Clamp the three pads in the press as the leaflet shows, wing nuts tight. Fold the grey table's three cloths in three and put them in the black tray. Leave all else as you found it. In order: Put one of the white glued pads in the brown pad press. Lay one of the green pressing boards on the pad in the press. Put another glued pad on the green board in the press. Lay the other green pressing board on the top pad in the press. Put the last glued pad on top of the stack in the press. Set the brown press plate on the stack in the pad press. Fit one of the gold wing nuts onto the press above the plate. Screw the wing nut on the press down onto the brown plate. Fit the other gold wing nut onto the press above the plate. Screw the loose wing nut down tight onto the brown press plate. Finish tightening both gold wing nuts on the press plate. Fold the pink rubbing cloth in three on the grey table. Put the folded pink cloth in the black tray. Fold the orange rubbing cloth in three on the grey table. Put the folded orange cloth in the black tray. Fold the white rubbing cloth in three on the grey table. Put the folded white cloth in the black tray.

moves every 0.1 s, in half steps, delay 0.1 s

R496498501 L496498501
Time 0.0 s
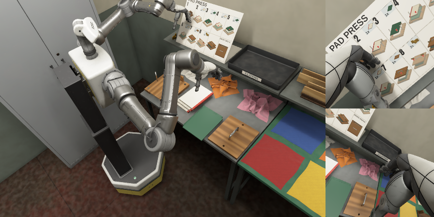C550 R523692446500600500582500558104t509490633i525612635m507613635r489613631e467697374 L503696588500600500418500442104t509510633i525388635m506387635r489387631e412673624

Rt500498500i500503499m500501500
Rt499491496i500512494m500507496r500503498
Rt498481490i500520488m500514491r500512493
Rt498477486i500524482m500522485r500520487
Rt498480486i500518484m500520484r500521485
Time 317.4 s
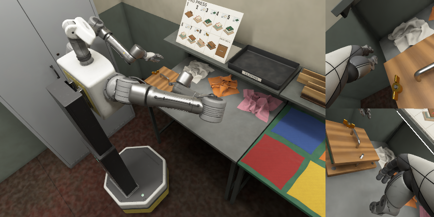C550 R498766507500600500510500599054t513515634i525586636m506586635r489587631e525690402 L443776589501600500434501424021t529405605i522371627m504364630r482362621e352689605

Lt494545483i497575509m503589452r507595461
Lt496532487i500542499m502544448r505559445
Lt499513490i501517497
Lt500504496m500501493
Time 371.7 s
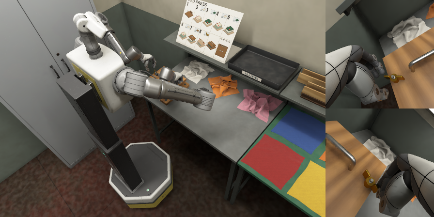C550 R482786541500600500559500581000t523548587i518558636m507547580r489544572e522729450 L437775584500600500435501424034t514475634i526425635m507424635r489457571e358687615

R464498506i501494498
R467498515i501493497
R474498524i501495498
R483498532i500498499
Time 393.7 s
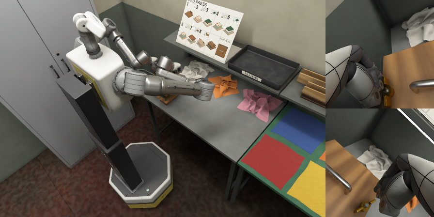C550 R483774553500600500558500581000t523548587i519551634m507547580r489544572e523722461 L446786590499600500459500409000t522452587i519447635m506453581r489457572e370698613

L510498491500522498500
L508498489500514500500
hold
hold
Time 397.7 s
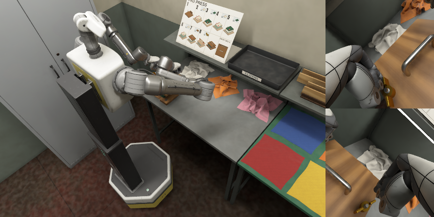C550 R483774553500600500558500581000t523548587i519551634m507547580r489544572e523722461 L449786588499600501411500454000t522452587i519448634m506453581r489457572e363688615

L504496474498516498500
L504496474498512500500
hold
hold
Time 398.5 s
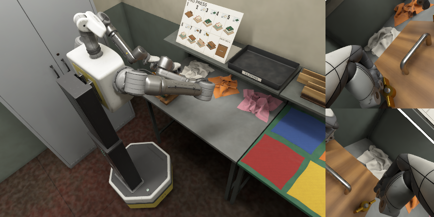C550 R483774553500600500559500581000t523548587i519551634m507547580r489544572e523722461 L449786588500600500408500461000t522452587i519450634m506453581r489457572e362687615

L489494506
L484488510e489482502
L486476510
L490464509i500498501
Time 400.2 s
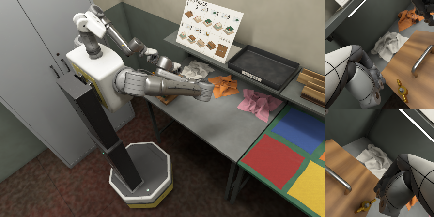C550 R483775553500600500563500577000t523548587i519551634m507547580r489544572e521724462 L446771591500600500408500461000t522452587i519450634m506453581r489457572e355674616

R498518498500532498500
R498518498500534500500
R501522496500530500500e477524518 Li500498501
R501526496500522500500 Le508494501
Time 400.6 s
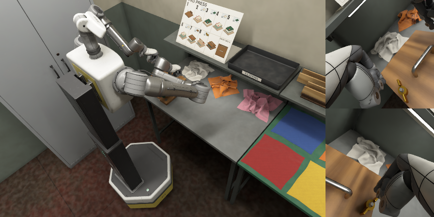C550 R483779553499600500581500559000t523548587i519551634m507547580r489544572e515732466 L446771591500600500408500461000t522453587i519451634m506453581r489457572e355674616

R503526496500514498500
R503526494500508498500
R508520489500504500500
R511514486500502500500
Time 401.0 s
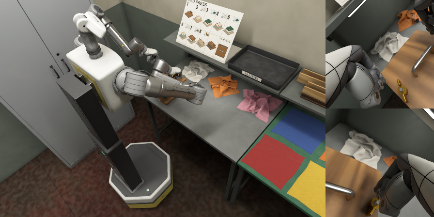C550 R484784553500600500586500551000t523548587i519551634m507547580r489544572e512734466 L446771591500600500408500461000t522452587i519449634m506453581r489457572e356674616

R511506484500502500500
R509502483500504500500
R507498485500506500500
R505500485i499501500
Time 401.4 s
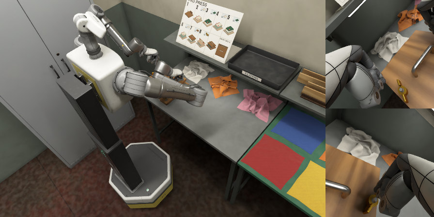C550 R486786550500600500587500549000t523548587i519551634m507547580r489544572e513735463 L446771591500600500408500461000t522452587i519449634m506453581r489457572e356674616

hold
hold
Ri499502501
hold
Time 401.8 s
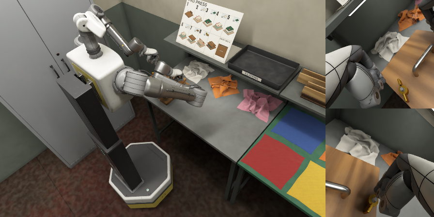C550 R486786550500600500588500548000t523548587i519551634m507547580r489544572e513736463 L446771591500600499408500461000t522452587i519449634m506453581r489457572e356673616

Ri499501500
R507500485498506500500
R507500483498510500500
R507500481498512498500
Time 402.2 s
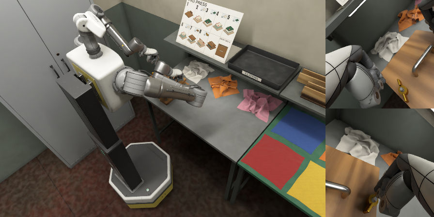C550 R485786550499600501589500546000t523548587i519553635m507547580r489544572e512737463 L446771591500600499408500461000t522452587i519449634m506453581r489457572e356673616

R508500479498510498500i500497499
hold
Ri499496499
Ri499498499
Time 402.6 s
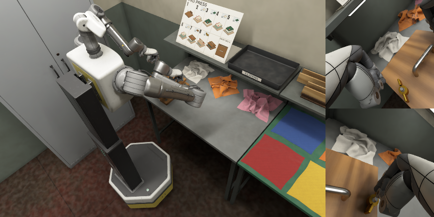C550 R485786550500600501591500542000t523548587i519553635m507547580r489544572e511737463 L446771591500600499408500461000t522452587i519449634m506453581r489457572e356673616

hold
R507500481496504499500
R508500479496506499500i498501500
R506498477498508498500
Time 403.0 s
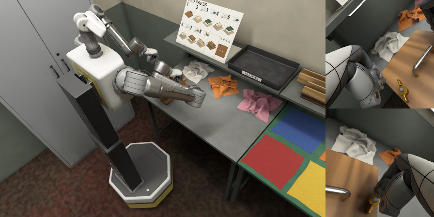C550 R486786550499600501591500541000t523548587i519551634m507547580r489544572e511738463 L446771591500600499408500461000t522452587i519449634m506453581r489457572e356673616

R506498475498510498500
R506500475496512497500
Ri498501500
R506500477496504499500
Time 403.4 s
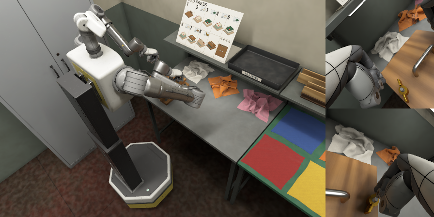C550 R486786550500600502594500535000t523548587i519552634m507547580r489544572e510739464 L446771591500600499408500461000t522452587i519449634m506453581r489457572e356673616

hold
hold
R505500483e505492505
R504500488
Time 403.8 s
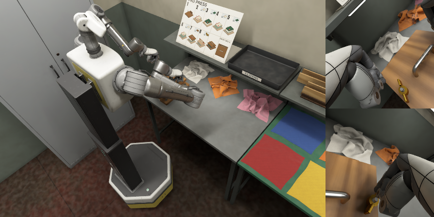C550 R486786550499600502594500535000t523548587i519552634m507547580r489544572e510739464 L446771591500600499408500461000t522452587i519449634m506453581r489457572e356673616

R503498496
R497498504i498503501
R492496509
R488490512i498502500
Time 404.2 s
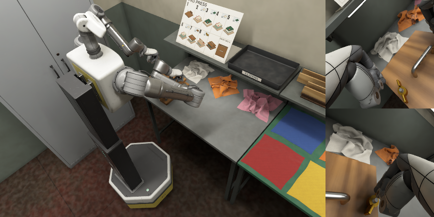C550 R486786550500600500594500534000t523548587i518552635m507547580r489544572e509738466 L446771590500600500408500461000t522452587i519449634m506453581r489457572e356673616

R488476512i499500500
R488464508i500499500
R494450501i500499500
R496444497e510480516
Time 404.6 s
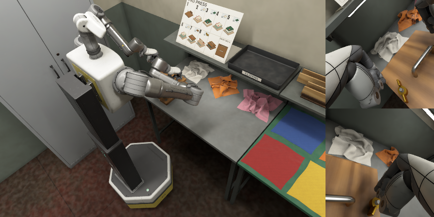C550 R483781553500600500594500534000t523548587i518553635m507547580r489544572e508737470 L446771591500600500408500461000t522452587i519449634m506453581r489457572e356674616

R500446498i500499500e511478516
R500456498
R500474498
hold
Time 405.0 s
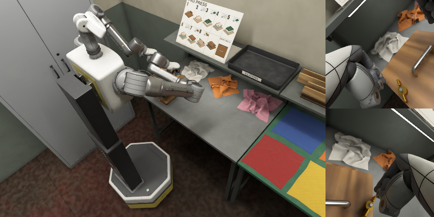C550 R483771553500600500594500534000t523548587i519552635m507547580r489544572e510734472 L446771591500600500408500461000t522452587i519449634m506453581r489457572e356674616

hold
hold
B500498500
B499492500
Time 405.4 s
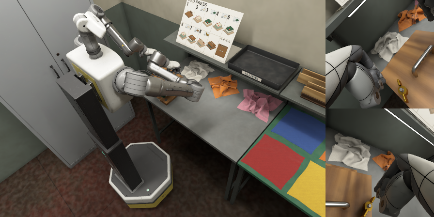C550 R483771553500600500594500534000t523548587i519552635m507547580r489544572e510734472 L446771591500600500408500461000t522452587i519449634m506453581r489457572e356673616

B499483500
B498473500
B497464500
B496456500
